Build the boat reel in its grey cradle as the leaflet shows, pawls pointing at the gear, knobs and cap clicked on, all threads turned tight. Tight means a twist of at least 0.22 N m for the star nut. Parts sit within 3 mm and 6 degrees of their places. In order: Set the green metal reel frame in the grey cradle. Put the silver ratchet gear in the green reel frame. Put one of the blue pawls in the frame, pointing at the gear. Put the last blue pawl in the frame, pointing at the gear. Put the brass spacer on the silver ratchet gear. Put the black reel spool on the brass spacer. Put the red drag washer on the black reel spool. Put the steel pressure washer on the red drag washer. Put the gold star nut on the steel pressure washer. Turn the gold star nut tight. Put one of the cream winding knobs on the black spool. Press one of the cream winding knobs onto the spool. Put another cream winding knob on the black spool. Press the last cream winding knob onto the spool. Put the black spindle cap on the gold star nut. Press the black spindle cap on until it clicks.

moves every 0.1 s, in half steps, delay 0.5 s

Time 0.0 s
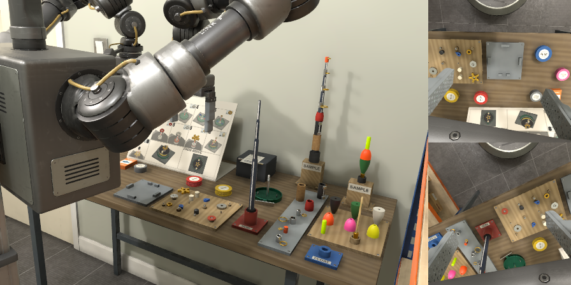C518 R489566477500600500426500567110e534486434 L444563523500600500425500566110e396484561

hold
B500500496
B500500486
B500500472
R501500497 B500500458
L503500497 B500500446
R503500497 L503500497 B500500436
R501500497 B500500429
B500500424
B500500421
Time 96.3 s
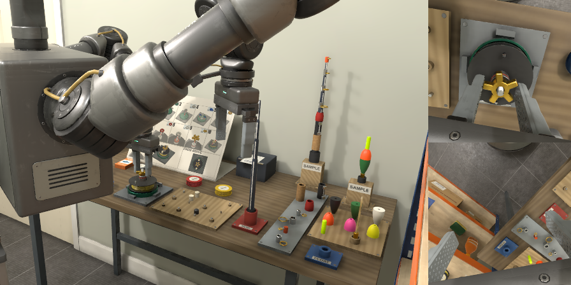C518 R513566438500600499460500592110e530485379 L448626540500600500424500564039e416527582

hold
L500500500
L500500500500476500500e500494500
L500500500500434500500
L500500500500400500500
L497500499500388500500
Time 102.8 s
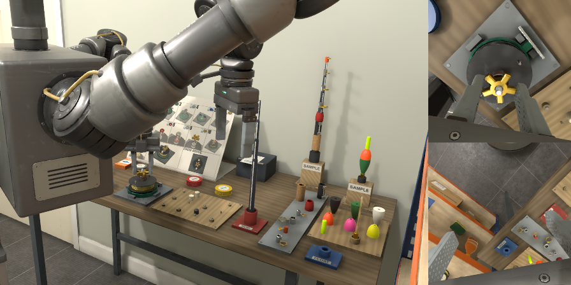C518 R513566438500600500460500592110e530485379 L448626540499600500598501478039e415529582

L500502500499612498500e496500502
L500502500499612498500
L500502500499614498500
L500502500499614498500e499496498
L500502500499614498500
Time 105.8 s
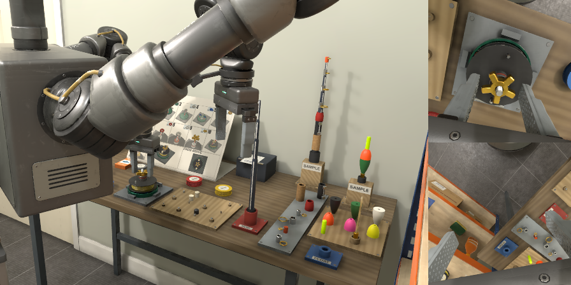C518 R513566438500600499460500592110e530485379 L448626540500600500401500514050e416527582

L500500500498392501500e498500501
L500500500500390500500
L500500500500392500500
L501500497500392500500
L502500499500392500500e502500499
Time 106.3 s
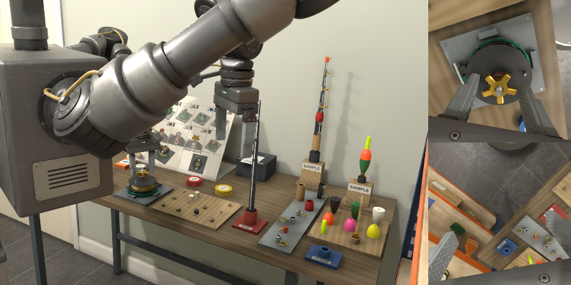C518 R513566438500600499460500592110e530485379 L448626540500600500425500434050e416528582

L500500500500392500500
L500500500500390500500
L500500500500390500500
L501500502500392500500e500500500
L501500502500392500500
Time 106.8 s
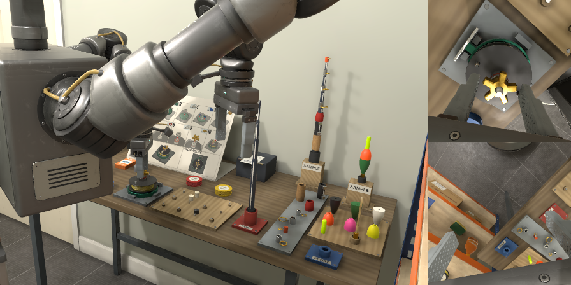C518 R513566438500600499460500592110e530485379 L448626540500600500522500402050e416528582

L500498500498390501500
L500500500498392501500
L500500500500392500500e502498499
L498500501500392500500
L500498500500390500500
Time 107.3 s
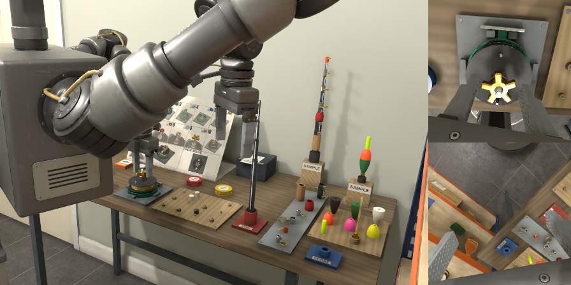C518 R513566438500600499460500592110e530485379 L448626540500600500593500463050e415529583

L500500500498390501500
L500500500498390501500e500500500
L498500501500398500500
L498500501500434500500
hold
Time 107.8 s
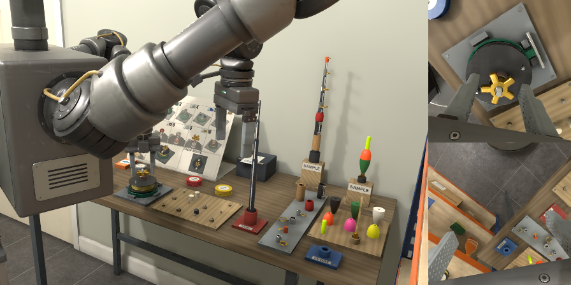C518 R513566438500600499460500592110e530485379 L448626540500600500583500555050e415530583

L500500500
L500500500500500500500
L500500500500500500460
L500500500500500500460
L500500500500500500460
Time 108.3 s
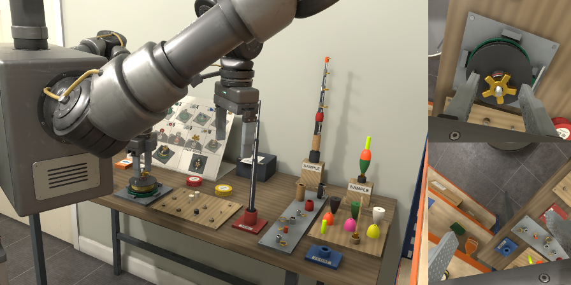C518 R513566438500600499460500592110e530485379 L448626540500600500539500592050e414530583

L500500500500500500490
L500500500500500500490
L500500500500500500490
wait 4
L500500500500544500500
L500500500500586500500
L499500498502606499500e506494494
L499500498502608499500
L500500500502608499500
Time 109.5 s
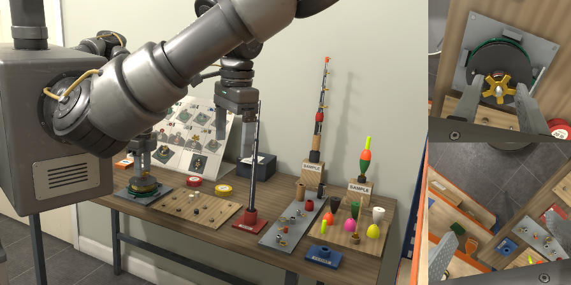C518 R513566438500600499460500592110e530485379 L448626540500600500539500592039e415530583

L500500500500610500500
L500500500502610499500e504494498
L500500500502610499500
L500500500502608499500
L500500500501610497500e503496496
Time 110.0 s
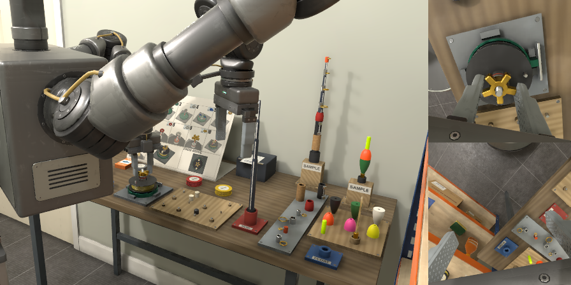C518 R513566438500600499460500592110e530485379 L448626540500600500592500540039e415530583

L500500500501610497500
L500500500501610497500
L499500498499608498500
L499500498499608498500e501496497
L499500498499610498500
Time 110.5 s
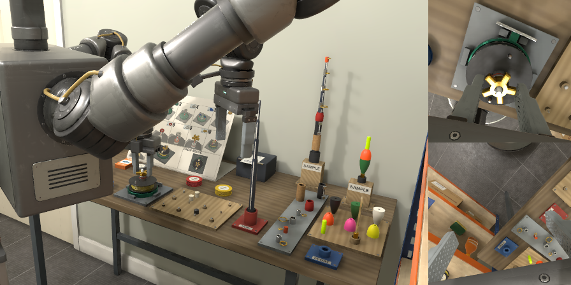C518 R513566438500600499460500592110e530485379 L448626540499600500585501447039e416529582

L499500498499610498500
L500500500499608498500
L500500500499608498500
L500500500499610498500e499494498
L500500500499608498500
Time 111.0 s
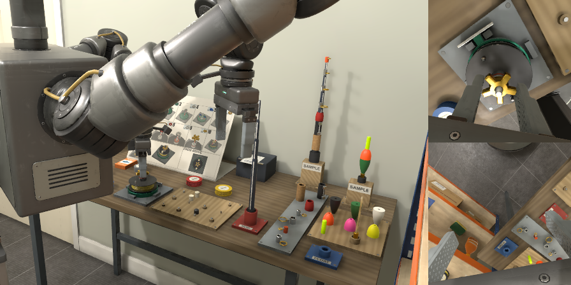C518 R513566438500600499460500592110e530484379 L448626540499600500495500400039e416528582

L500500500500610500500
L500500500500610500500
L500500500499608498500e499496498
L500500500500608500500
L500500500500608500500
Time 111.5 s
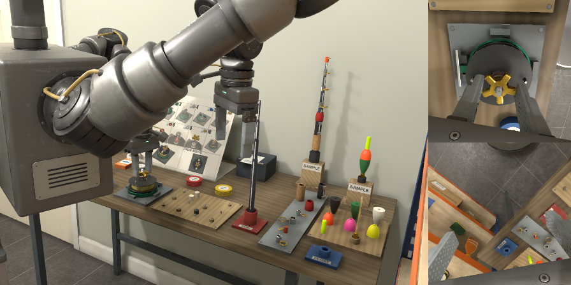C518 R513566438500600499460500592110e530485379 L448626540500600500415500447039e416527582

L500500500500602500500
L500500500500566500500
L500500500500528500500
hold
hold
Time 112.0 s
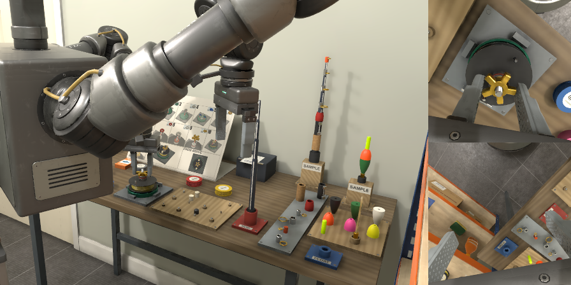C518 R513566438500600499460500592110e530485379 L448626540500600500408500540039e416527582

L500500500500500500511
hold
hold
hold
L500500500500492500500
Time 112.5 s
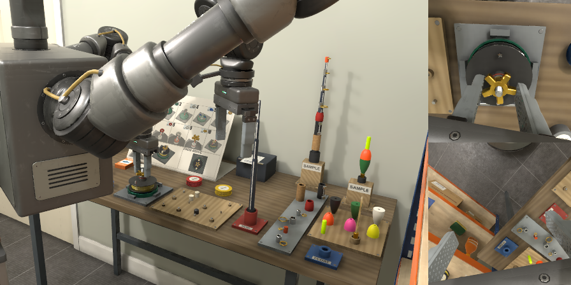C518 R513566438500600499460500592110e530485379 L448626540500600500424500565039e416527582

L500500500500456500500
L500500500500418500500e500496500
L499500498500396500500
L499498498500392500500
L501498497500392500500
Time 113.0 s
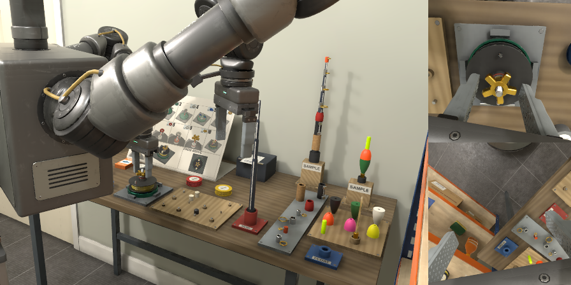C518 R513566438500600499460500592110e530485379 L448626540500600500423500564050e416527582

L500500500500392500500e500500500
L502500499500392500500
L502500499500390500500
L502500499500392500500
L500500500499390498500e496500502
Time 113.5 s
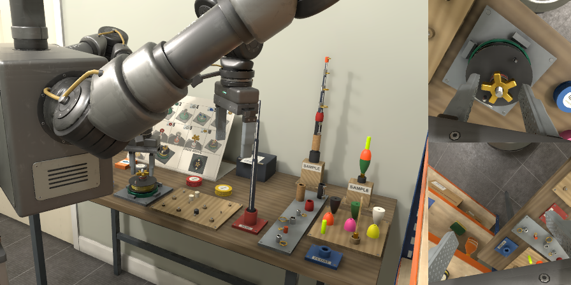C518 R513566438500600499460500592110e530485379 L448626540500600500400500494050e416528582

L500500500500392500500
L500500500500392500500
L500500500500392500500
L501500502500392500500e498500501
L501500502500392500500
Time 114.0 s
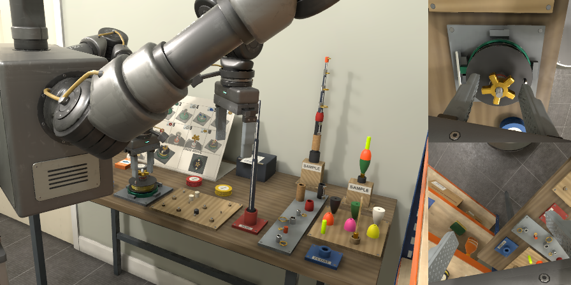C518 R513566438500600499460500592110e530485379 L448626540500600500448500414050e416528582

L500500500500392500500
L498500501498390501500
L498500501498392501500e496500502
L499498503500392500500
L500498500500392500500
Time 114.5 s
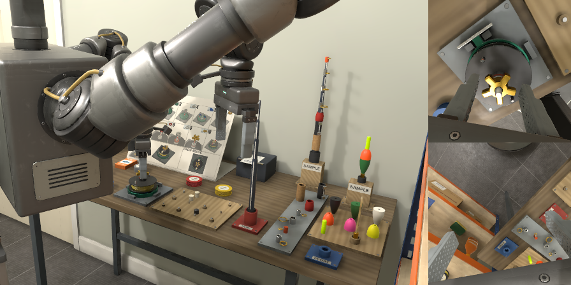C518 R513566438500600499460500592110e530485379 L449626540500600500549500413050e416529582

L500500500500392500500
L500500500500390500500e500500500
L498500501500392500500
L497500499498390501500
L499500498498390501500
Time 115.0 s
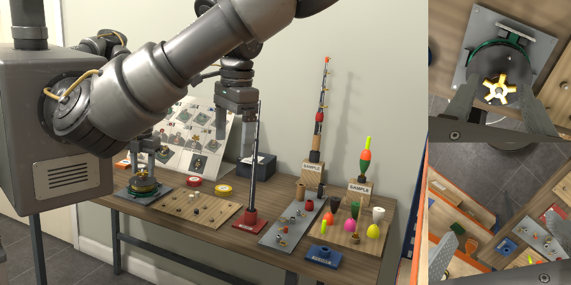C518 R513566438500600499460500592110e530485379 L448626540500600500598500481050e415530583

L498500501500398500500e500500500
L498500501500434500500
L500500500500474500460
L500500500500496500460
L500500500500500500460
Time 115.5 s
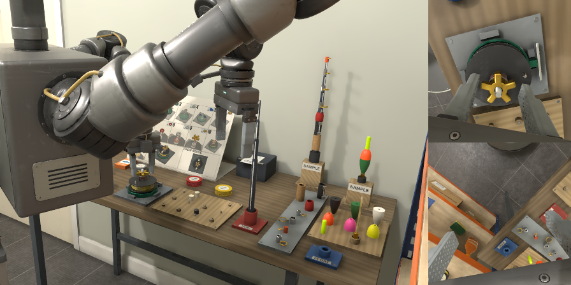C518 R513566438500600499460500592110e530485379 L448626540500600500571500571050e414531583

L500500500500500500460
L500500500500500500490
L500500500500500500490
L500500500500500500490
hold
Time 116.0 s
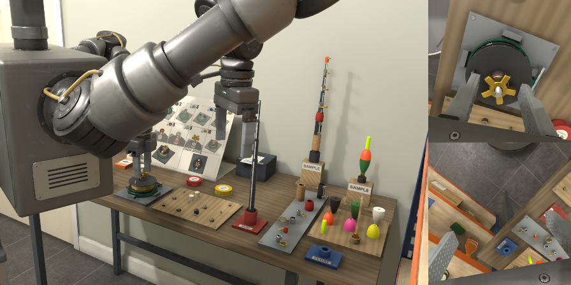C518 R513566438500600499460500592110e530485379 L448626540500600500539500592039e414530583

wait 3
L500500500500544500500
L500500500500590500500
L500500500500612500500e504494495
L502500499500612500500
L502500499502612499500
L502500499502614499500
L502500499502612499500e505494497
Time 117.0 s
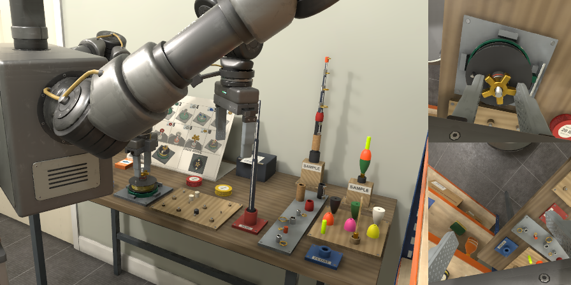C518 R513566438500600499460500592110e530485379 L448626540500600500571500570039e414531583

L500500500502612499500
L499500498502612499500
L499500498501614497500e501496497
L499500498499614498500
L499500498500614500500
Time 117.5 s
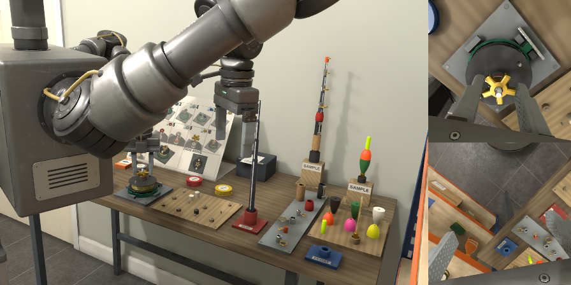C518 R513566438500600499460500592110e530485379 L448626540499600500598500478039e415530583

L499500498500614500500
L499500498499612498500e501496497
L500500500499612498500
L500500500499612498500
L500500500499614498500
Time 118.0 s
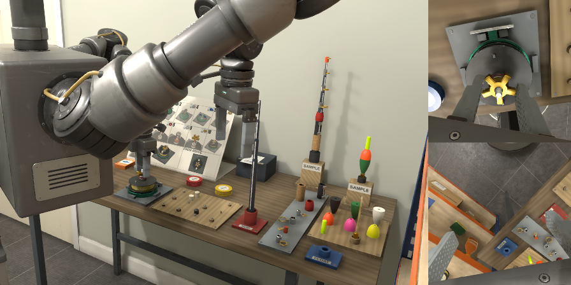C518 R513566438500600499460500592110e530485379 L448626540500600500543500410039e416529582

L500500500499612498500e501496497
L500500500499600498500
L500500500500588500500
L500500500500574500500
L500500500499562498500
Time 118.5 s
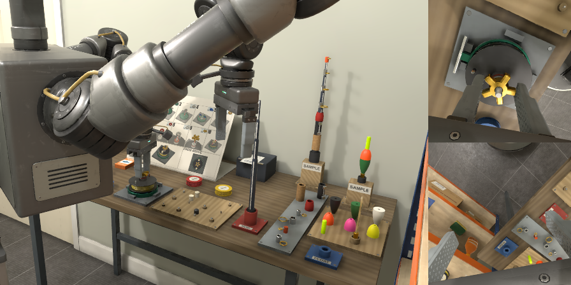C518 R513566438500600499460500592110e530485379 L448626540499600500447500415039e416528582

L500500500499548498500
L500500500500536500500
L500500500502520499500
hold
hold
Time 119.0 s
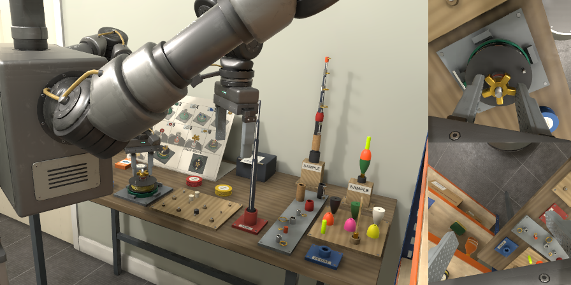C518 R513566438500600499460500592110e530485379 L448626540499600500404499472039e416528582

L500500500499504498511
hold
hold
hold
L500500500500502500500
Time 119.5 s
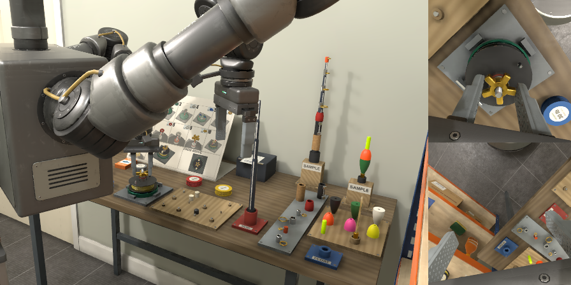C518 R513566438500600499460500592110e530485379 L448626540499600500401500487039e416528582

hold
hold
L500470500
L504444500e494448492
L529444496500506500500
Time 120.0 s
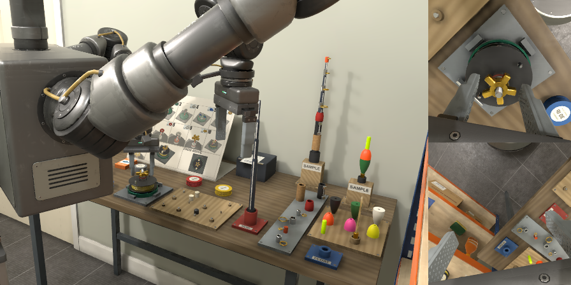C518 R513566438500600499460500592110e530485379 L448626540500600500401500489050e416528582

L558468490500510500476
L584504487500514500500
L599532486500516500500
L602548487500516500500
L603550486500518500500
L602550487502518499500
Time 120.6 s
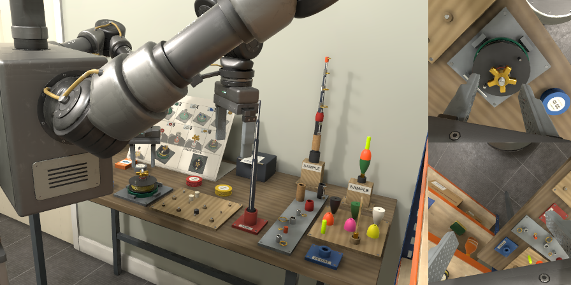C518 R513566438500600499460500592110e530485379 L452617539500600500400500491050e418520579

L601548485502516499500
L587540488501514497500
L563534491501510497500
L535532497501506497500
L512534498
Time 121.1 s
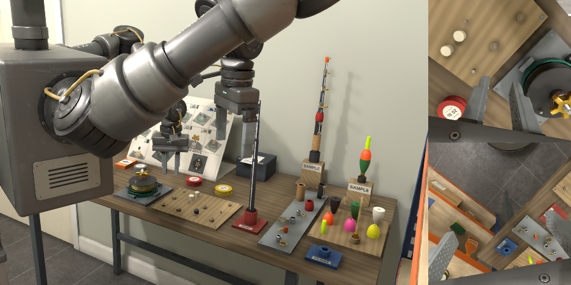C518 R513566438500600499460500592110e530484379 L479627535499600500400499507026e437529568

L501530502
L498524501500500500500
hold
L500504500
hold
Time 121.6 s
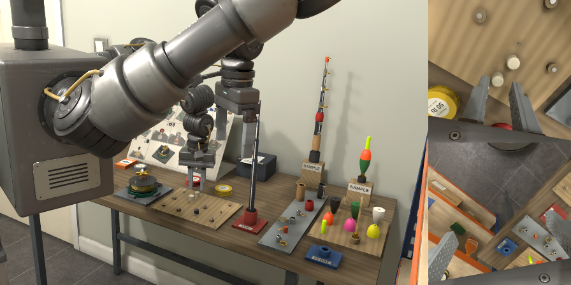C518 R513566438500600499460500592110e530485379 L493637533500600500401500515026e447536559

hold
L499500498500500500474
hold
hold
hold
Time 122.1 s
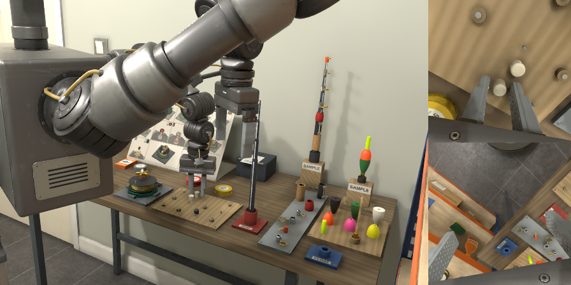C518 R513566438500600499460500592110e530485379 L493640533500600500401500515026e448539559

hold
hold
hold
hold
L500486500
L495470503
